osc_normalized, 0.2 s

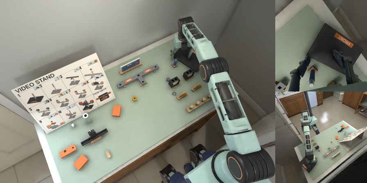R 677 -291 41, -3 -13 -99, -45 -88 13, 94. Base. Camera 169 357 987, 40 -25 -88, -52 -85 0

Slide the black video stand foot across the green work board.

[-0.048, -0.026, -0.001, 0.004, -0.005, -0.188, -0.35, 0.000, 0.000, 0.000]
